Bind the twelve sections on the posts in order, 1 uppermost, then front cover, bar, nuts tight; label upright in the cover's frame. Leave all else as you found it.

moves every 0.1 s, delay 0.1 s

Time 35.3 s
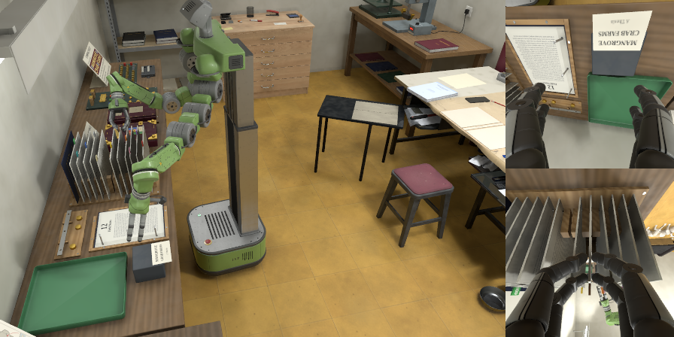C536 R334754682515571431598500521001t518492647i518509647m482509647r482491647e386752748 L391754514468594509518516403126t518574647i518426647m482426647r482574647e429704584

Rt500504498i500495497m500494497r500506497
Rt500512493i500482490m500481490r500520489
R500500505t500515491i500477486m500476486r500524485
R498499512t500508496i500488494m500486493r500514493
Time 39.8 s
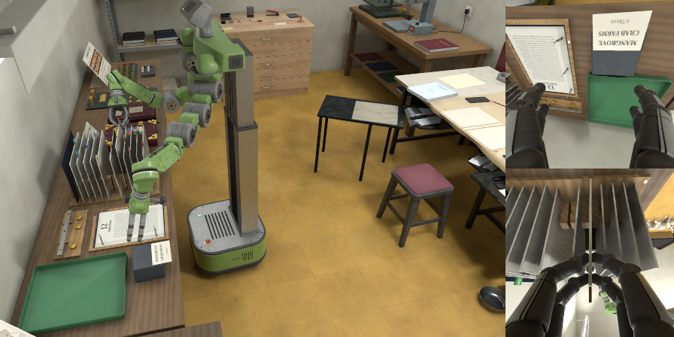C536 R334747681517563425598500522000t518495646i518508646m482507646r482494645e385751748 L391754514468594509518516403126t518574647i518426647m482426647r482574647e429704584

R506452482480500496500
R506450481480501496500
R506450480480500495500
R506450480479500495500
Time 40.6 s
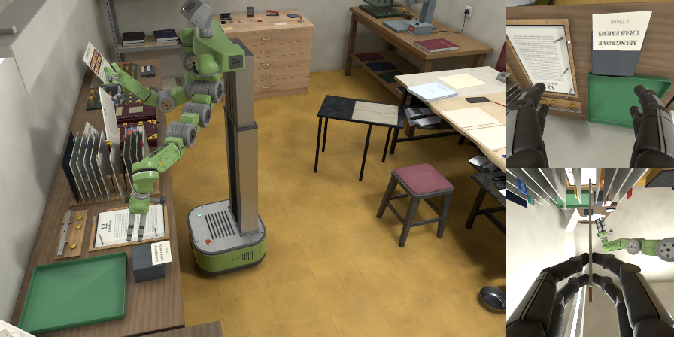C536 R339703661522510403598500522000t518495646i518508646m482507646r482494645e379748744 L391754514468594509518516403126t518574647i518426647m482426647r482574647e429704584

R507451480479501495500
R508452479480501494500
R510455476481502492500
R514465473484504489500
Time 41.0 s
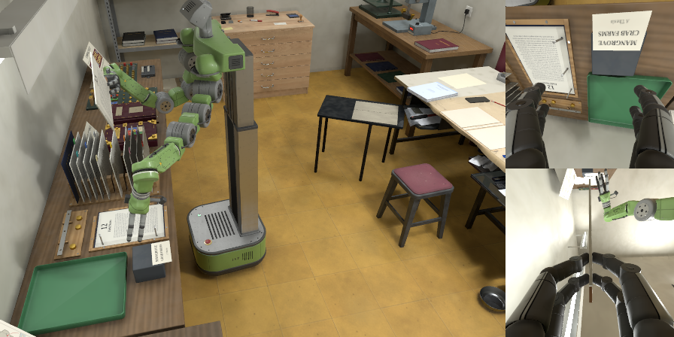C536 R341685652521485403598498521000t518495646i518508646m482507646r482494645e378747740 L391754514468594509518516403126t518574647i518426647m482426647r482574647e429704584

R519477471489505485500
R523490472494506483500
R525501475499506482500
R525508477501506481500
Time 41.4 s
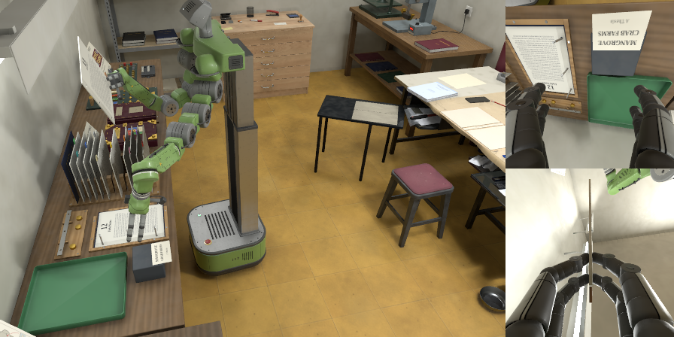C536 R348676640509470405597480515000t518495646i518508646m482507646r482494645e384749734 L391754514468594509518516403126t518574647i518426647m482426647r482574647e429704584

R524510477502506481500
R524511477503506481500
R524511477503506481500
R524510478503506482500
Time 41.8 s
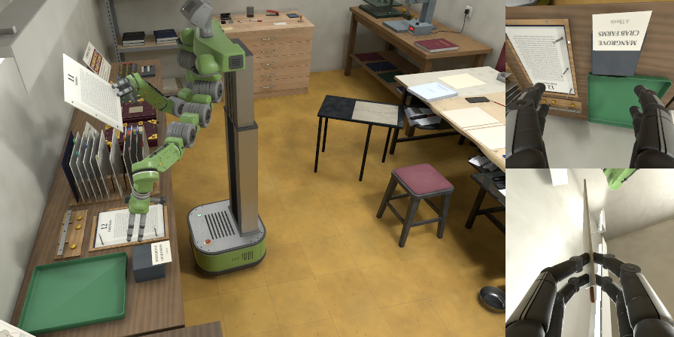C536 R357681629493474404589454506000t518495645i518508646m482507646r482494645e396750733 L391754514468594509518516403126t518574647i518426647m482426647r482574647e429704584

R524509478502505482500
R524509478502505482500t500527482m500459468r500538472
R524510477503506482500
R523512477503506482500
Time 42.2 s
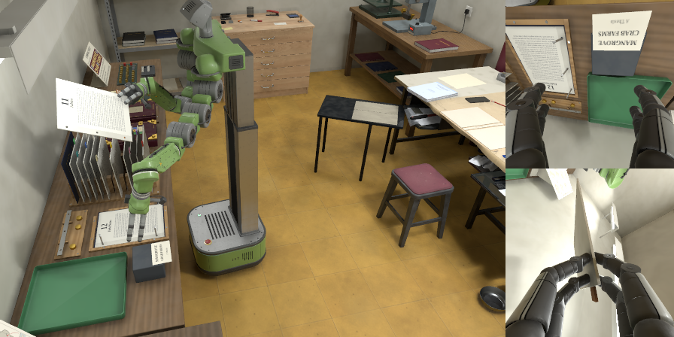C536 R366686619479482404573432497000t518496645i518509646m482508646r482494645e404748732 L391754514468594509518516403126t518574647i518426647m482426647r482574647e429704584

R523515477502506482500
R523520477501506482500
R524526476500506482500
R523533477499506482500
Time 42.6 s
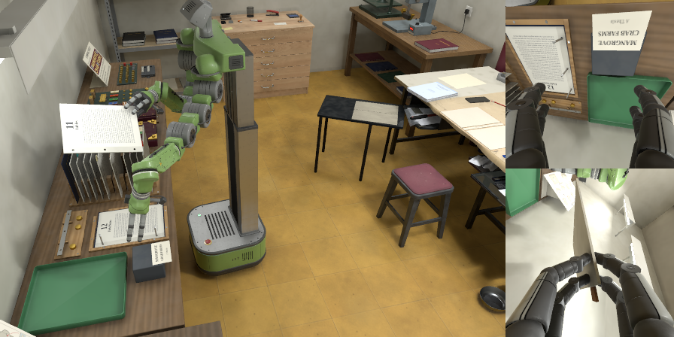C536 R377695607466494406549414488000t518496645i518509647m482508646r482494645e411745727 L391754514468594509518516403126t518574647i518426647m482426647r482574647e429704584

R522541478498506484500
R519546481496506486500
R516550484495505489500t500526484i500457467m500458467
R512552488494504492500
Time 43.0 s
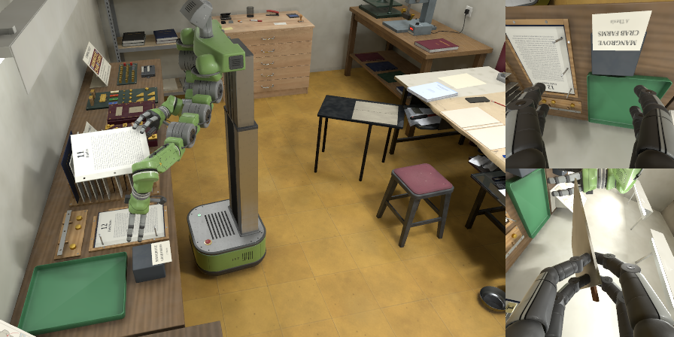C536 R384712599458498409530406488000t518496645i518509647m482508646r482495645e415748724 L391754514468594509518516403126t518574647i518426647m482426647r482574647e429704584

R510554491493504494500
R507555493493504496500
R506555495493503498500
R504556497492503500500
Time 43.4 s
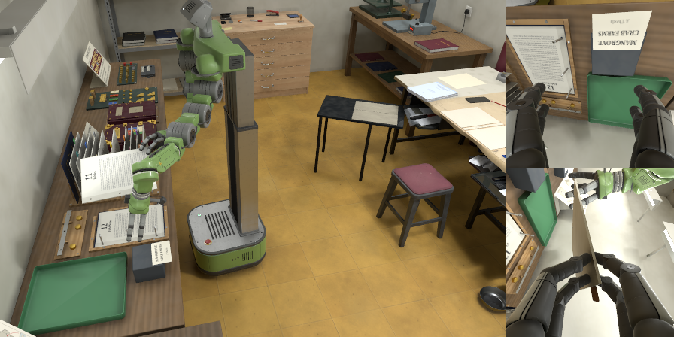C536 R387735594453495412522403494000t518496645i518509647m482508646r482494645e418758724 L391754514468594509518516403126t518574647i518426647m482426647r482574647e429704584

R503556499492503501500
R502556499492503501500i500457466m500458466r500537473
R501556499491503501500
R502552499492503501500
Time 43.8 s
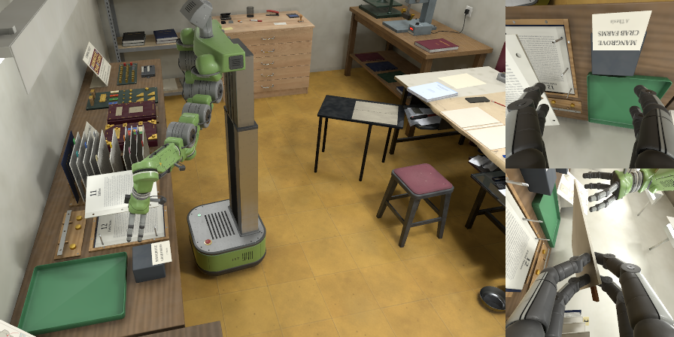C536 R388762593449484416522403505000t518496645i518509647m482508646r482494645e419769723 L391754514468594509518516403126t518574647i518426647m482426647r482574647e429704584

R503548500493503501500
R502539500494502501500
R502529500495501501500
R501517501496501501500
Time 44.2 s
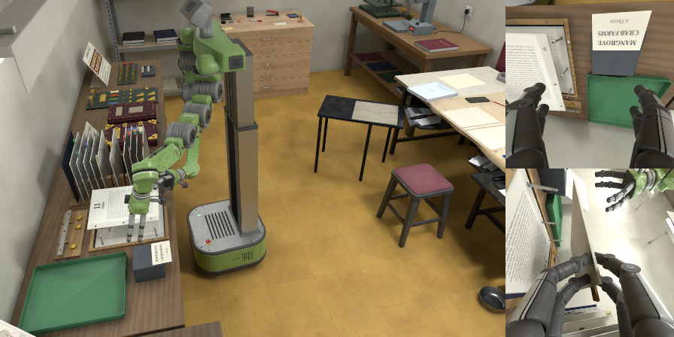C536 R388779592446477419523403512000t518496645i518509647m482508646r482494645e420767716 L391754514468594509518516403126t518574647i518426647m482426647r482574647e429704584

R501507502
hold
hold
hold
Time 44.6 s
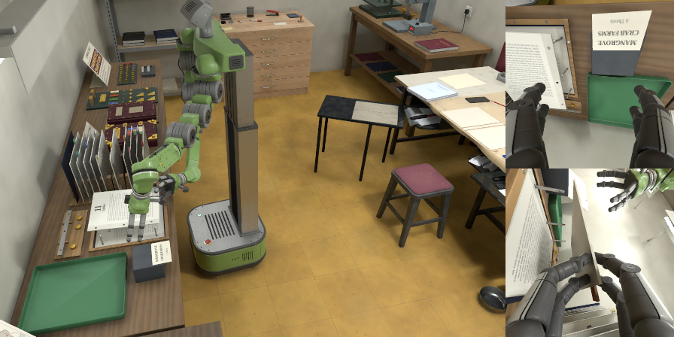C536 R389781592446476419523404513000t518496645i518509647m482508646r482494645e420766714 L391754514468594509518516403126t518574647i518426647m482426647r482574647e429704584

hold
R500497502
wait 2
Rt500525484i500457465m500457465r500536474
hold
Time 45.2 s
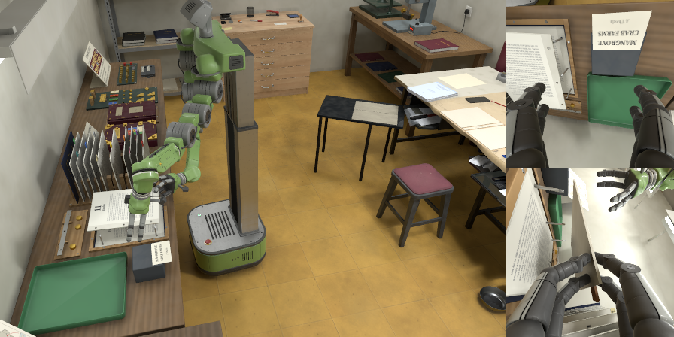C536 R388781592446476419523404513000t518496645i518509647m482508646r482494645e420767714 L391754514468594509518516403126t518574647i518426647m482426647r482574647e429704584

hold
R501498502500499500500
R501498502501497500500
R501498502502497500500
R501498503501497500500
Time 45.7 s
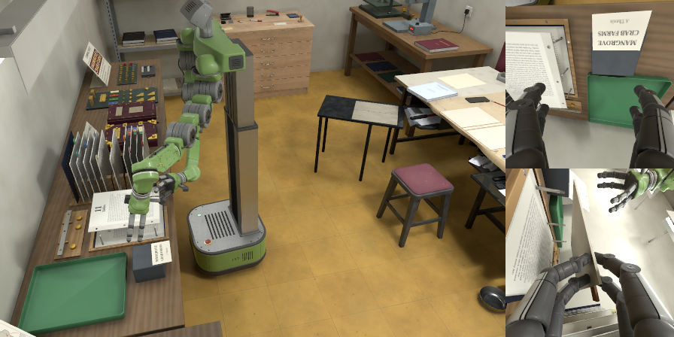C536 R389781592448478418522403512000t518496645i518509647m482508646r482494645e419768717 L391754514468594509518516403126t518574647i518426647m482426647r482574647e429704584

Rt500525485i500456464
hold
hold
R501503500501500501500
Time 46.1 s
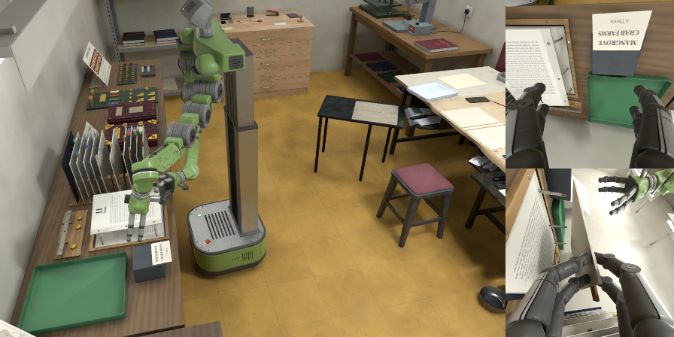C536 R389781592449479416521403511000t518496645i518509647m482508646r482494645e419768718 L391754514468594509518516403126t518574647i518426647m482426647r482574647e429704584

R501508500502500502500
R501510501
R500509502
R500509502500501500500
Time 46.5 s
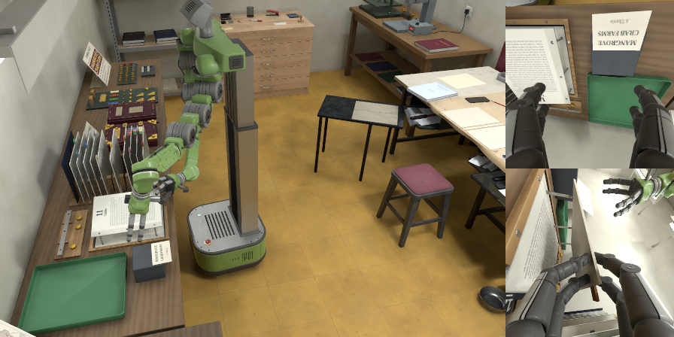C536 R389784592449481416523403509000t518496645i518509647m482508646r482494645e419768717 L391754514468594509518516403126t518574647i518426647m482426647r482574647e429704584

R501508501502501499500
R501504501505501498500
R500500501507501497500
R501498502511502495500
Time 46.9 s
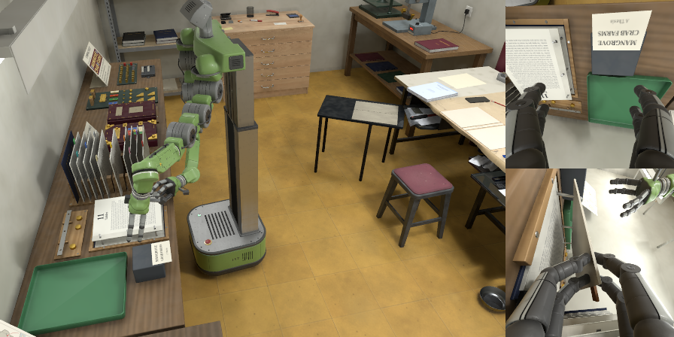C536 R389788591448485416521402504000t518496645i518509647m482508646r482494645e419767716 L391754514468594509518516403126t518574647i518426647m482426647r482574647e429704584

R501499502514503494500i500456463m500457464r500536475
R502501501515503493500
R501504501516503492500
R501506501516503491500
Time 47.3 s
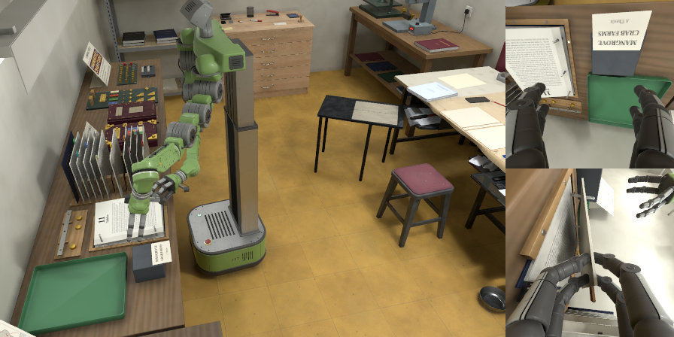C536 R389789591445505417512402486000t518495646i518508646m482507646r482494645e420768719 L391754514468594509518516403126t518574647i518426647m482426647r482574647e429704584

R501508501516504491500
R501510501514504490500i500457465m500459466r500538473
R501510501512503490500
R500508502509503492500e499486488 Le500500499
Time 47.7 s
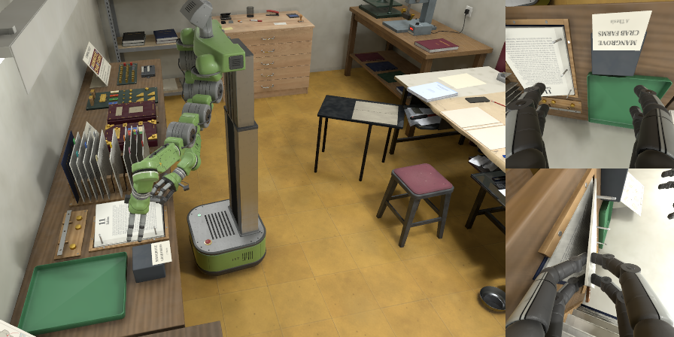C536 R389794591444533424496407463000t518494647i518506645m482506645r482493646e420764716 L391754514468594509518516403126t518574647i518426647m482426647r482574647e429704584

R500506502507502494500t500528483i500459467m500461468r500539472
R500503501t500529482r500540470
R500503502502501499500
hold
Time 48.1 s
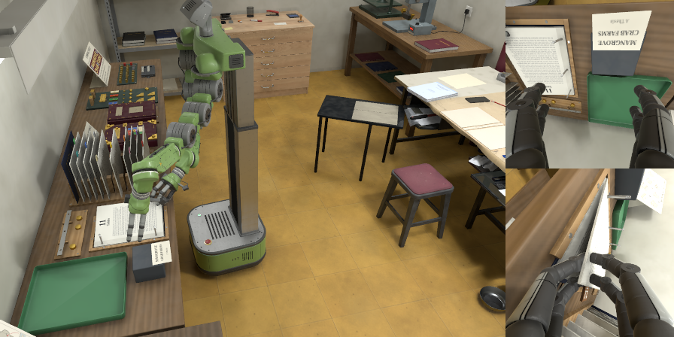C536 R389797591446542427488411457000t518493647i518506645m482505645r482492647e420761714 L391754514468594509518516403126t518574647i518426647m482426647r482574647e429704584

hold
R504498507t500523487i500467478m500469479r500533479
R509495513501500500500t500508496i500487494m500488494r500512494
R514488521501498501500t500499500i500501500m500501500r500499500
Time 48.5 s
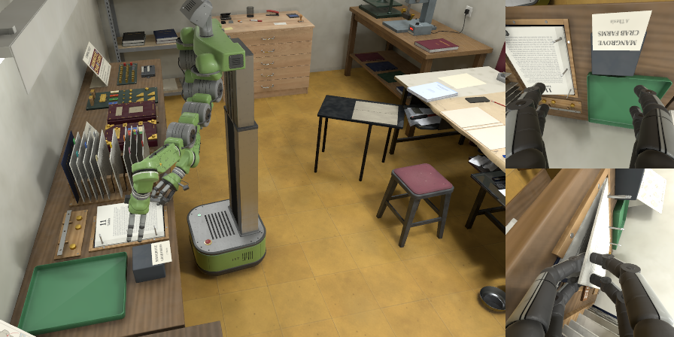C536 R389796592446542427488410457000t518493647i518507645m482506645r482492647e420761715 L391755514468594509518516403126t518574647i518426647m482426647r482574647e429704584

R519477532501494502500t500499500
R518458534499489503500t500499499i500501499m500501499r500499499
R511443529497484505500t500498500i500502500m500502500r500498500
R506437524496481506500t500495500i500505501m500505501r500496500
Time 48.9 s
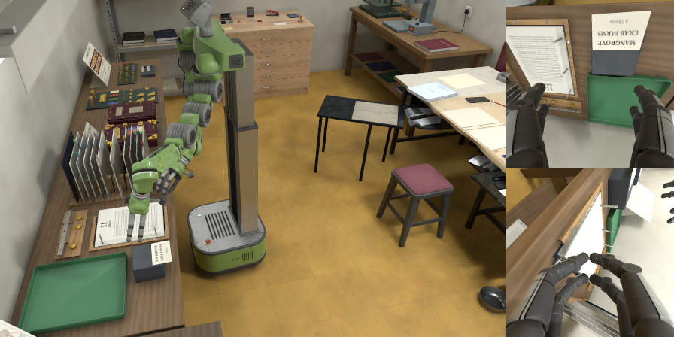C536 R396785603453541421495410456001t518491647i518508645m482507645r482490647e420765727 L391754515468594509518516403126t518574647i518426647m482426647r482574647e429704584

R504436521496480506500
R504435521497481506500t500498499i500503501m500504501r500499499
R504433524497480506500
R501433526496480507500m500502501
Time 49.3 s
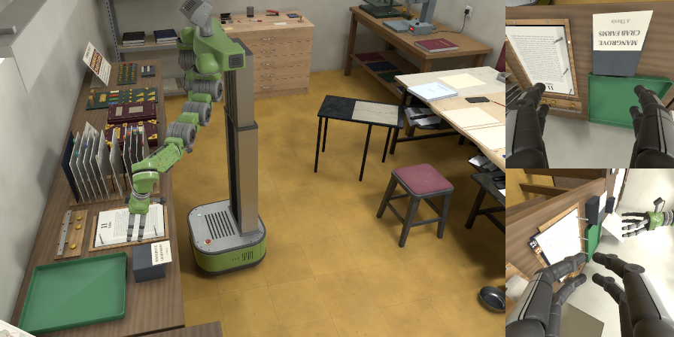C536 R398759612474534410514409461009t518487647i518512646m482511646r482487647e418764740 L391755514468594510518516403126t518574647i518426647m482426647r482574647e429704584

R496433528496481509500
R488436528498482511500
R480438529499483513500i500501500
R471443529499485515500
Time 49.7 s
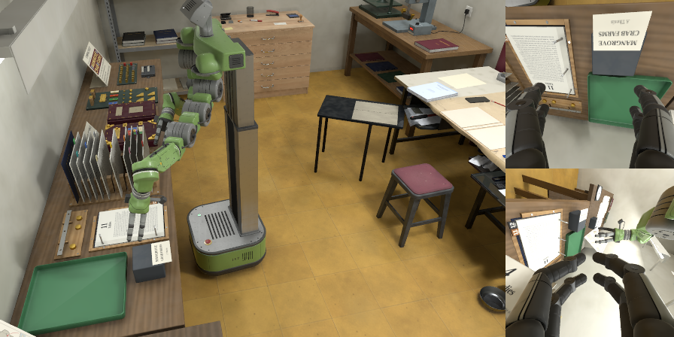C536 R396732623495529405536411471009t518487646i518512646m482513647r482487646e415760744 L391754515468594509518516403126t518574647i518426647m482426647r482574647e429704584

R463449529499488517500
R454455530500491519500
R448462529500494520500
R444469528500496521500
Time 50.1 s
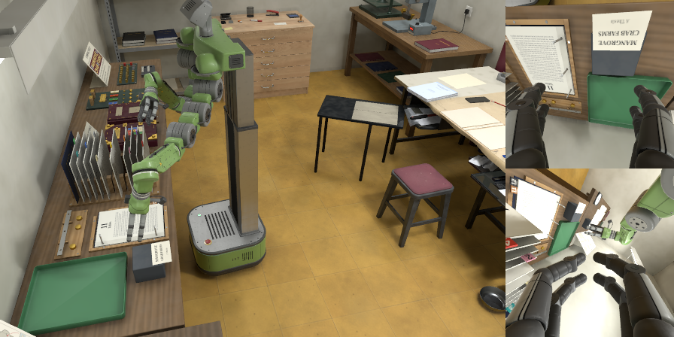C536 R377711636503529404564426479010t518487646i518513646m482513647r482487646e404750739 L391754514468594509518516403126t518574647i518426647m482426647r482574647e429704584

R442475527501498521500
R439479526501500521500
R439481525500501521500
R440481525500501521500
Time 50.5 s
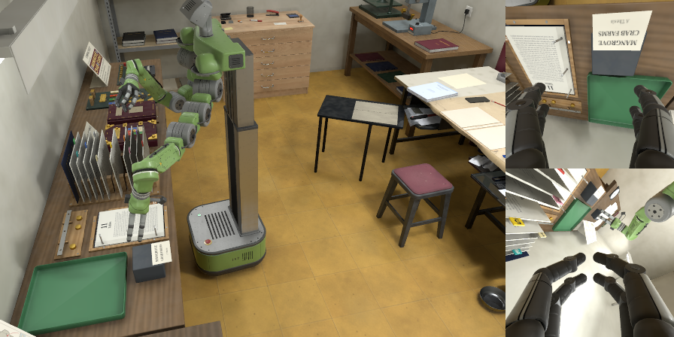C536 R352702647496530405583448480010t518487646i518513646m482513647r482487646e391744737 L391754514468594509518516403126t518574647i518426647m482426647r482574647e429704584

R440482525500500521500
R440483526501500521500
R439487527502499521500
R441498530504496520500
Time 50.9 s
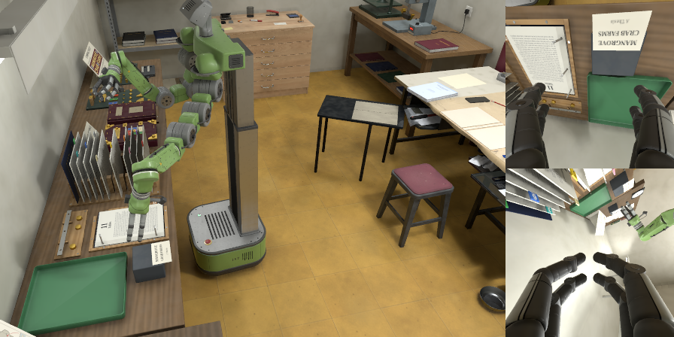C536 R329696656489529405594472481010t518487646i518513646m482513647r482487646e380739738 L391754514468594509518516403126t518574647i518426647m482426647r482574647e429704584

R446513533508493518500
R458531535512489514500
R471545534516486511500
R483555530519485507500
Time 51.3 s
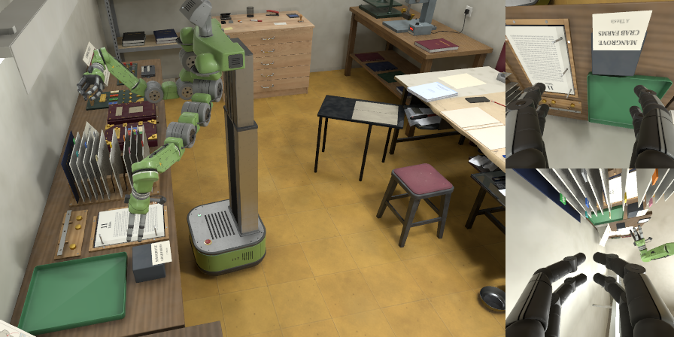C536 R309704669494540408600497492010t518487646i518513646m482513647r482487646e367733743 L391754514468594509518516403126t518574647i518426647m482426647r482574647e429704584

R491559526520485504500
R496562523519486502500
R497562520517488501500
R498558514513491501500
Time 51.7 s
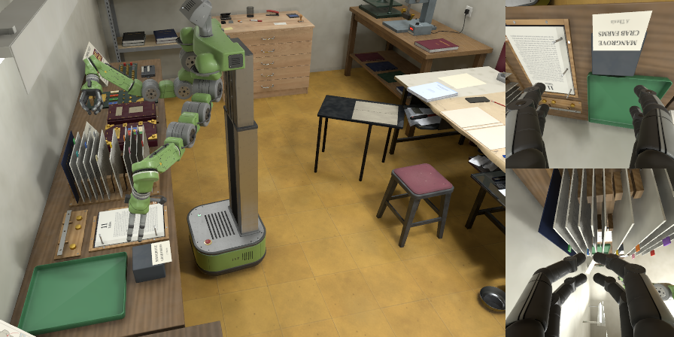C536 R305734681511565425599501516010t518487646i518513646m482513647r482487646e362732745 L391754514468594509518516403126t518574647i518426647m482426647r482574647e430704584

R499552509509494500500
R501542504
R502530501502499500500
R502516500
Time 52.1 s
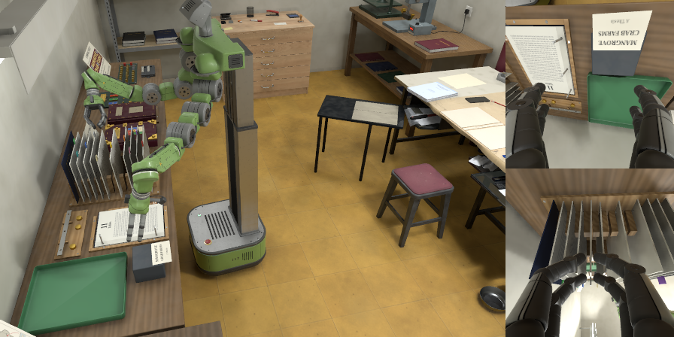C536 R304751683516570431598499521010t518487646i518513646m482513647r482487646e363737745 L391754514468594509518516403126t518574647i518426647m482426647r482574647e430704584

hold
hold
hold
R502499494
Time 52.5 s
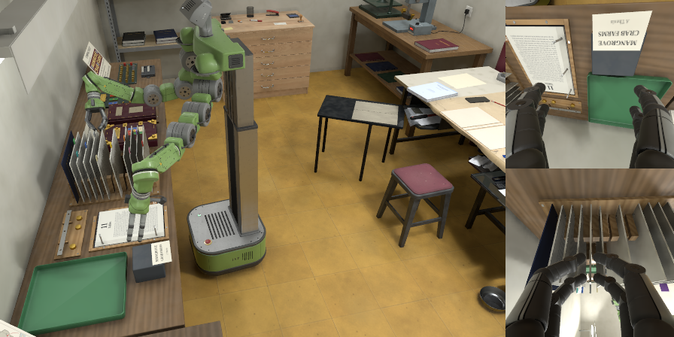C536 R305754683515571431598500521010t518487646i518513646m482513647r482487646e364739745 L391754514468594509518516403126t518574647i518426647m482426647r482574647e430704584

R504500487
R505500485500501501500
R505500488
R504500494
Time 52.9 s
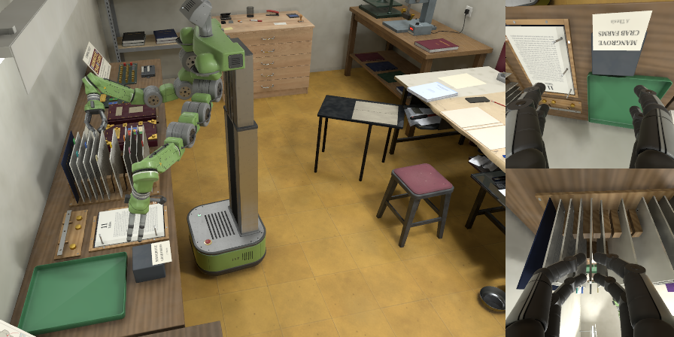C536 R306754677514571431598500521010t518487646i518513646m482513647r482488646e364740743 L391754514468594509518516403126t518574647i518426647m482426647r482574647e430704584

Rr500499501
hold
hold
hold
hold
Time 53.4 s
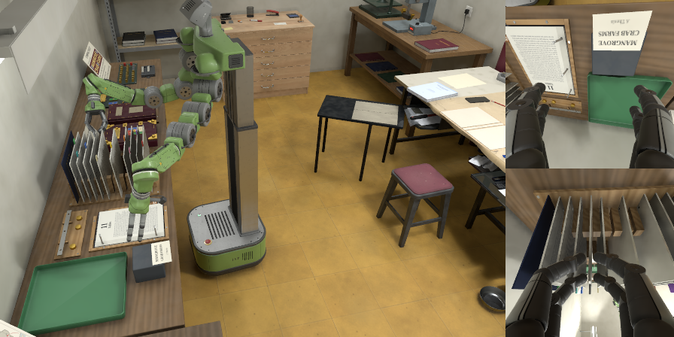C536 R306754676514571431598500520010t518487646i518513646m482513647r482488646e365740742 L391754515468594509518516403126t518574647i518426647m482426647r482574647e429704584

Rt500505500i500496500m500495500r500504500
hold
Rt500505500i500496500m500495500r500505500
Rt500505500i500496500m500494500r500505500
Ri500496500m500499500r500500499
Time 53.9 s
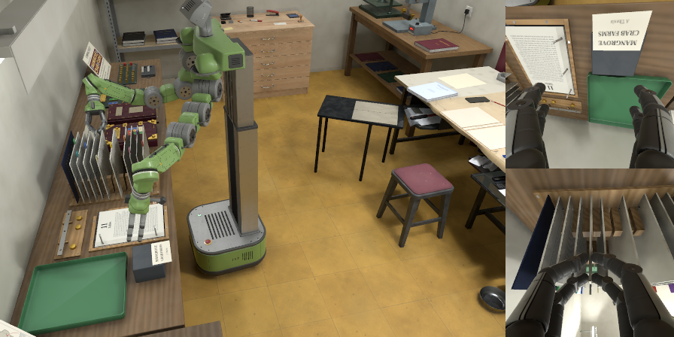C536 R306754676514571431598500521000t518493647i518509646m482509647r482491647e365740742 L391754514468594509518516403126t518574647i518426647m482426647r482574647e430704584

Ri500496500r500500499
R500499505t500503498i500495498m500492496r500508497
R498499512t500506497i500491496m500488495r500512496
R497499518t500503498i500496497m500492497r500508497
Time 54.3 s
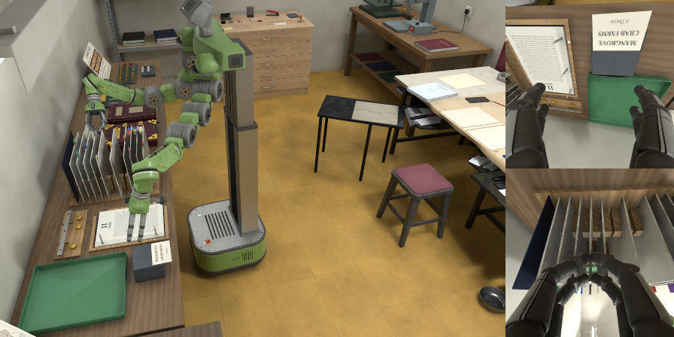C536 R306754677514571431598500521000t518494647i518507647m482508647r482492647e365740742 L391754514468594509518516403126t518574647i518426647m482426647r482574647e430704584

R496499521i500497498r500507497
R497499520
R497499517
R498499512
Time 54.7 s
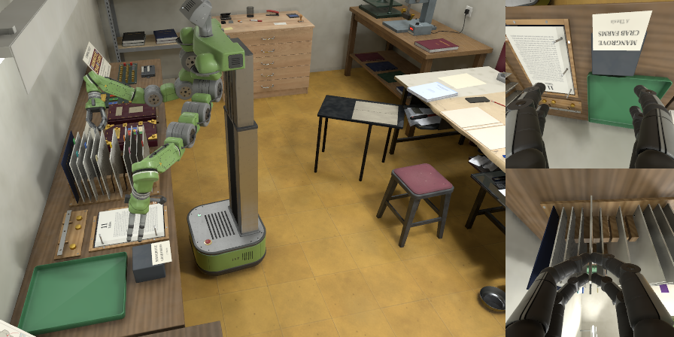C536 R305754684514571431598500520000t518495646i518508646m482508647r482492647e365740745 L391754515468594509518516403126t518574647i518426647m482426647r482574647e430704584

hold
R501499503
hold
hold
hold
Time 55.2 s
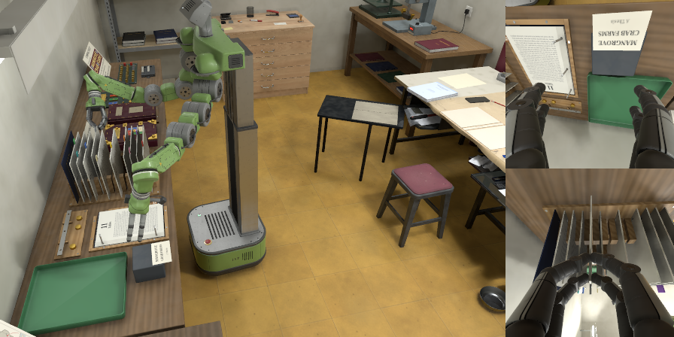C536 R304754687514571431598500521000t518495646i518508646m482508647r482492647e364740747 L391754515468594509518516403126t518574647i518426647m482426647r482574647e430704584

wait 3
Rt500501499i500497499m500494497r500506498
Rt500497500i500501500m500499499r500501499
Rt500493500i500505500m500504499r500496499
Rt500492501i500506501m500505500r500494500
R501500501m500506500r500494500
Rm500503500r500497500
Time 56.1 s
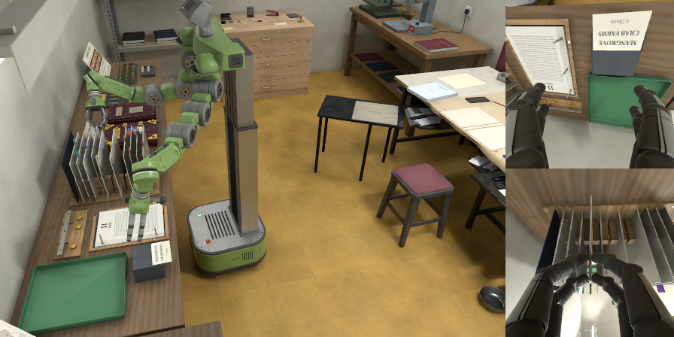C536 R304754686514571431598500521009t518487647i518512646m482512647r482488646e364740747 L391754514468594509518516403126t518574647i518426647m482426647r482574647e430704584

R502501496r500499500
R504502488i500501500
R506503483499499500500
R506504482
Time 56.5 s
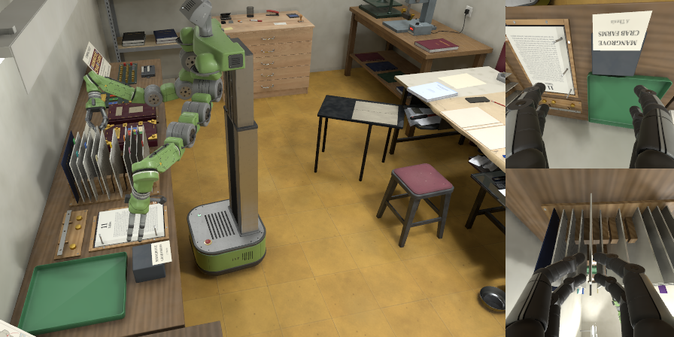C536 R305754684514571431598500521012t518486647i518513647m482514647r482486646e365740745 L391754515468594509518516403126t518574647i518426647m482426647r482574647e430704584

R504503487
R503501494500500500500
R501499500
hold
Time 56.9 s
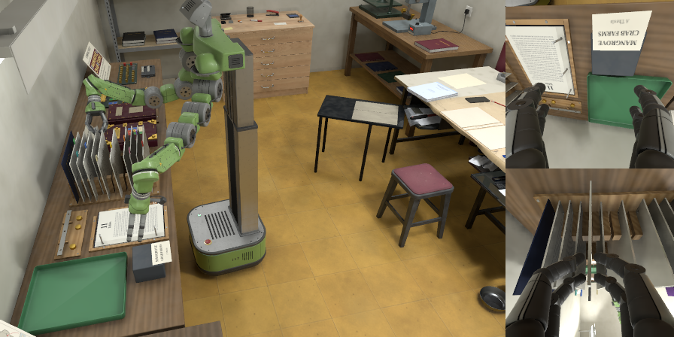C536 R306756678515571431598500521012t518486647i518514647m482514647r482486647e365741743 L391754514468594509518516403126t518574647i518426647m482426647r482574647e430704584

hold
hold
Rt500504500i500496500m500497500r500503500
Rt500506500i500494500m500495500r500505500
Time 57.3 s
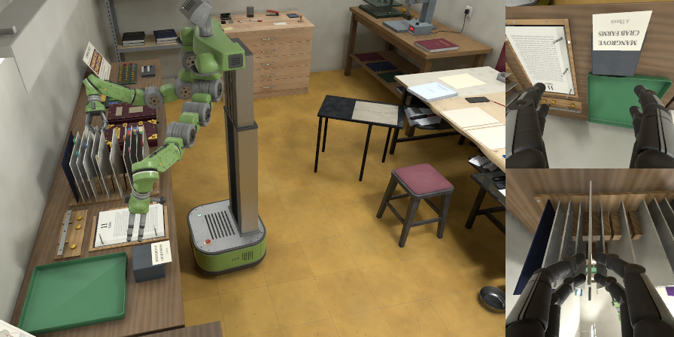C536 R306756678515571431598500521012t518486647i518514647m482514647r482486647e365741743 L391754514468594509518516403126t518574647i518426647m482426647r482574647e430704584

Rt500506500m500495500r500505500
Rt500506500i500494500m500495500r500505500
Rt500505500i500499500m500495500r500505500
Rt500502499i500497499m500499500r500501500
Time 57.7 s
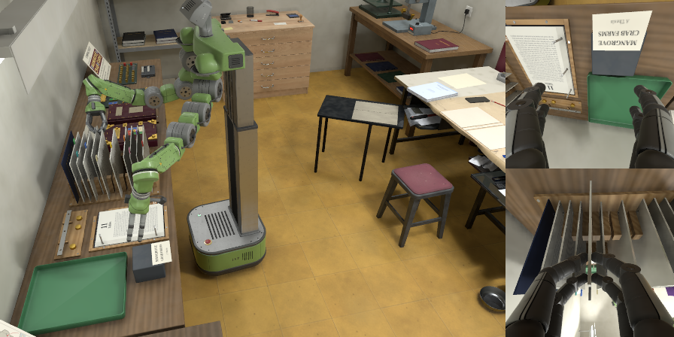C536 R306756678515571431598500521001t518493648i518510648m482509647r482491647e365741743 L391754514468594509518516403126t518574647i518426647m482426647r482574647e430704584

R502498501499500500500t500513493i500480490m500482491r500517491
R503489497496500499500t500524485i500464477m500467478r500532479
R503477492491500498500t500531478i500457466m500459467r500541468
R504464488487500497500t500530479i500458467m500460468r500540469
R505456485483500496500t500529480i500458468r500539470
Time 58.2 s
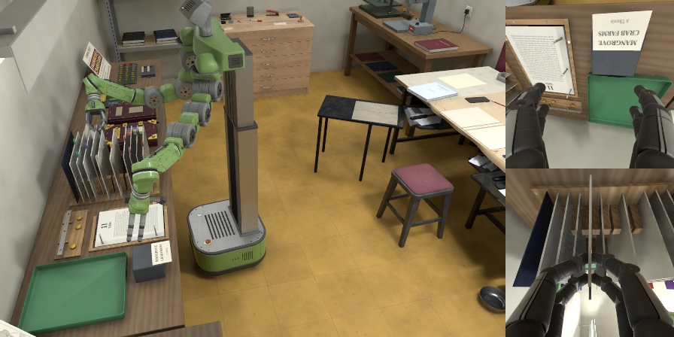C536 R307752676516566427598500522000t518494646i518508646m482507646r482493646e365740743 L391754514468594509518516403126t518574647i518426647m482426647r482574647e430704584

R505451483481500496500m500460469
R506450481480500496500
R506449481479500496500
R506450481479500495500
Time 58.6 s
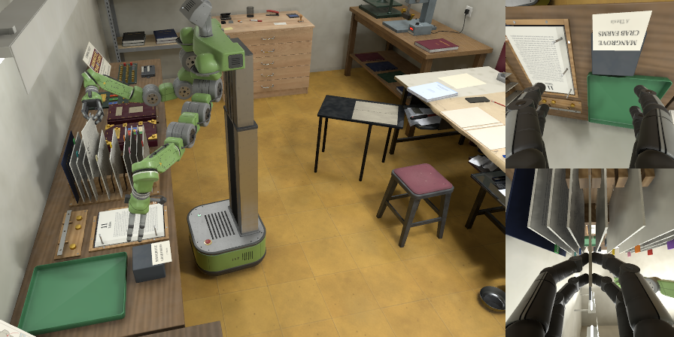C536 R309732668519546413598500522000t518495646i518508646m482507646r482494646e363737743 L391754514468594509518516403126t518574647i518426647m482426647r482574647e430704584

R505450481479500495500
R506450481479500495500
R506450481480500496500
R506450480480500496500
